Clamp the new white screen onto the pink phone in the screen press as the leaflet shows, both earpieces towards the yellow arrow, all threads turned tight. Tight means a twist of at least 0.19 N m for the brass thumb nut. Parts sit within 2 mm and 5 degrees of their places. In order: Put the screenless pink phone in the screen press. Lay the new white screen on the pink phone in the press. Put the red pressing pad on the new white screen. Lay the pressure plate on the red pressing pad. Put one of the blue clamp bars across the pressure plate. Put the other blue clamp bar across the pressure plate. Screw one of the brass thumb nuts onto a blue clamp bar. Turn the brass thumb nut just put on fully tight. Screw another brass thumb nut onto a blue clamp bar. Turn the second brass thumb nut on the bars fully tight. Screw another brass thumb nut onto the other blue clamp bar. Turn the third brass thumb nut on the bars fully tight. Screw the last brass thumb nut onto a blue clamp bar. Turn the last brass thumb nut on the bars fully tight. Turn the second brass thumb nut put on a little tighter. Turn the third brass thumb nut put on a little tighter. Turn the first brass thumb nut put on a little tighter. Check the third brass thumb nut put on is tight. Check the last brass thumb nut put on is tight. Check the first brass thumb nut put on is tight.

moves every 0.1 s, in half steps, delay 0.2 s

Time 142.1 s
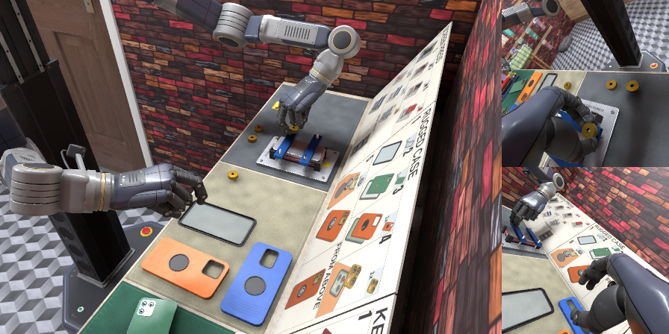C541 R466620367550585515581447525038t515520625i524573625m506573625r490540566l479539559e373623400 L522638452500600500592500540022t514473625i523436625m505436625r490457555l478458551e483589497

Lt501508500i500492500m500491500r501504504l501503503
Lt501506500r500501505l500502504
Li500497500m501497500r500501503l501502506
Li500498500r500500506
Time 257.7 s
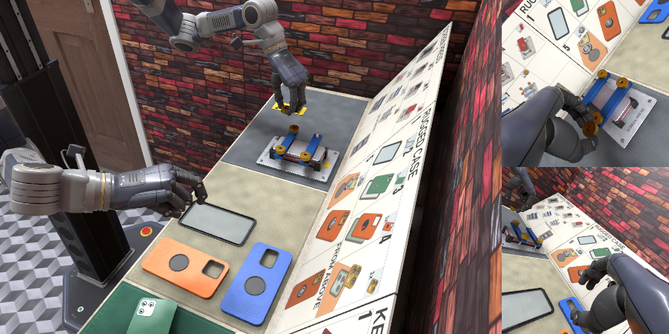C541 R466620367550585515581447525038t515520625i524573625m506573625r490540566l479539559e373623400 L519628457499600499425500566019t516470624i523436625m507438625r489457556l478458551e448606523

L533500477500440500500e542502461
L537502475500440500500e551494458
L546508469501442498500e560490449
L550514464501444498500e562486443
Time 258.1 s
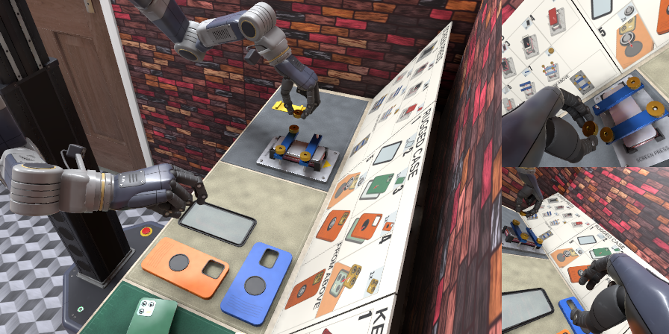C541 R466620366550585515581447525038t515520625i524573625m506573625r490540566l479539559e373622400 L526628453499600500404500527019t516470624i524436625m507438625r489457556l478458551e457607515

L537524472501458498500
L521530483500474500500
L506520495498488499500t500491498i499506499
L498506499t500493498i499505499m499503499
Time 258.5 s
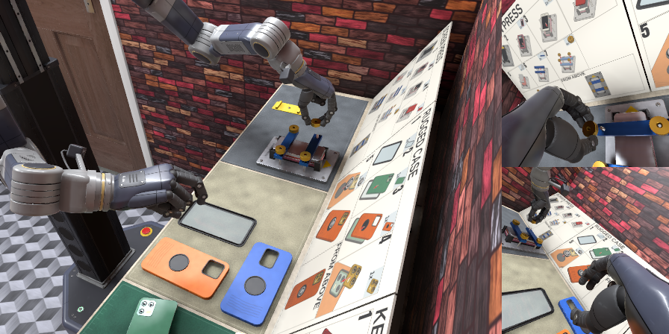C541 R466620366550585515581447525038t515520625i524573625m506573625r490540566l479539559e373622400 L536633446499600500400500492019t516470624i524436625m507438625r489457556l478458551e466605505

L497500500
hold
Lm500503499
L498506499
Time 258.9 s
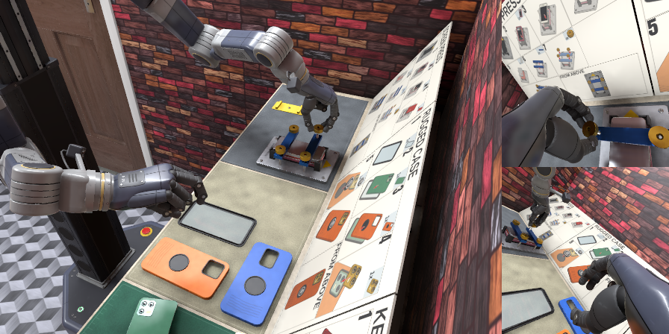C541 R466620367550585515581447525038t515520625i524573625m506573625r490540566l479539559e373622400 L536635446500600500401500488019t515471624i524436626m506438625r489457556l478458551e465606504

L497512498
L496516499
L497514500
hold
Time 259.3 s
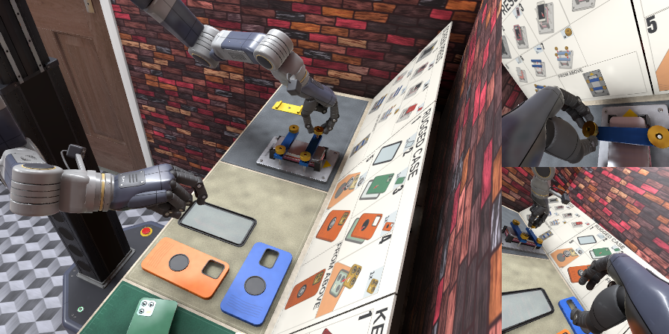C541 R466620366550585515581447525038t515520625i524573625m506573625r490540566l479539559e373622400 L536637445500600500401500489019t515471624i524436626m506438625r489457556l478458551e464607504

hold
L498500499502544501500t500490498
L498500499502588501500e485486556
L497500500500602500500t500489497i500506498
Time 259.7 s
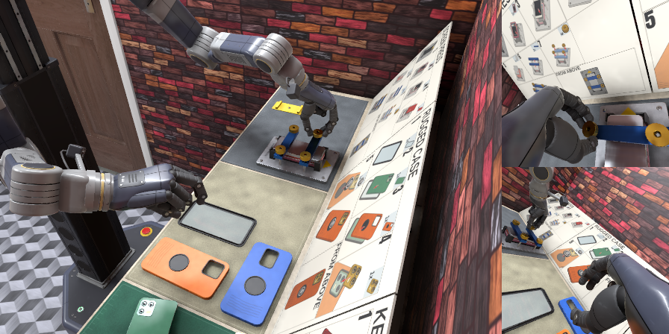C541 R466620366550585515581447525038t515520625i524573625m506573625r490540566l479539559e373622400 L536638445500600500400500493019t515471624i523436625m506438625r489457556l478458551e463607506

L499500502498600499500t501488497i499507498m500504498
L497500500497598500500t501489497m500505498
L497500500499596502500
L497500500500596500500
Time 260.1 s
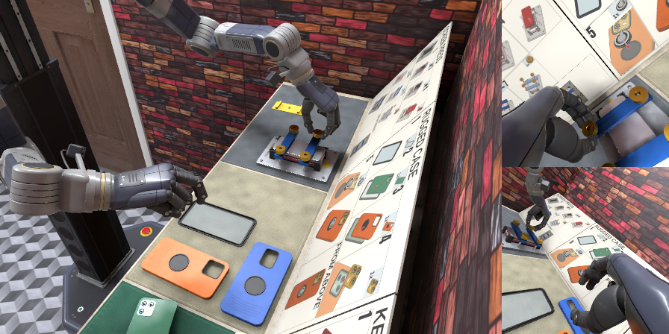C541 R466620367550585515581447525038t515520625i524573625m506573625r490540566l479539559e373622400 L536638445500600501422500563018t515470624i524436625m506438625r489457556l478458551e464600517

L497500500500596500500
L497500500499598502500
L497500500499602502500
L497500500500606500500
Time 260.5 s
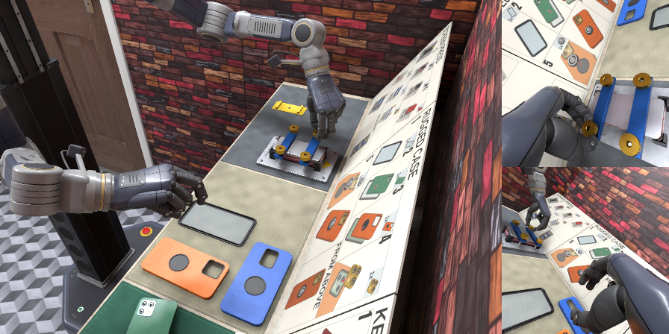C541 R466620366550585515581447525038t515520625i524573625m506573625r490540566l479539559e373622400 L537638445500600501474499597018t515470624i524435625m506438625r489457556l478458551e471593517

L496500499502606501500e574432405
L496498499502582501500
L497498500500540500500
L496498502t500494498i499506498m500503499
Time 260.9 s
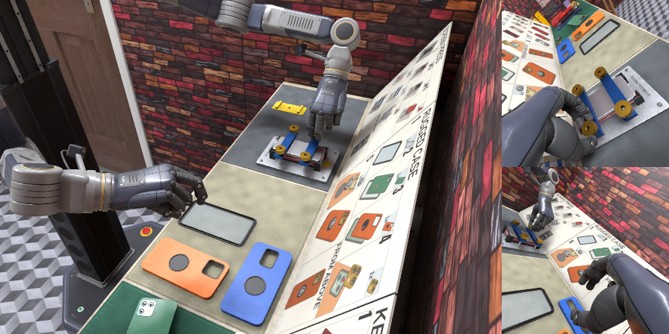C541 R466620366550585515581447525038t515520625i524573625m506573625r490540566l479539559e373622400 L537638445500600500556500583018t515470624i524435626m506438625r489457556l478458551e489579498

hold
Lt500492498i499507498
L496498502502478501500t501496499i500503499m500502499
L496500502502438501500t501500500i500500501m500501500
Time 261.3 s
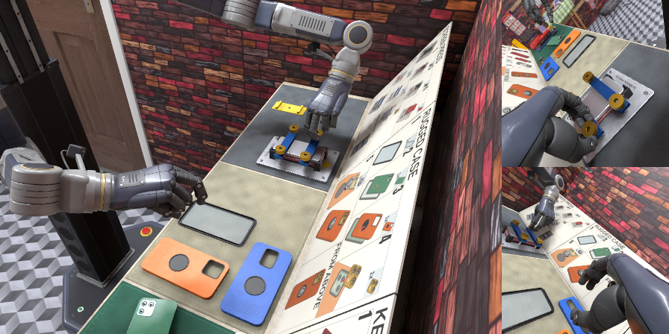C541 R466620366550585515581447525038t515520625i524573625m506573625r490540566l479539559e373622400 L537638445500600499564500577019t514471624i523436625m505437625r489457556l478458551e489578496

L496500502500408500500t501501500i500498500m500499500e444552588
L496498502500398500500t501502500i500497500m500497500
L497496500500398500500t501504500i500496500m500496500
L498498499498400499500t500506500i500494500m500495499r500501502l500501501
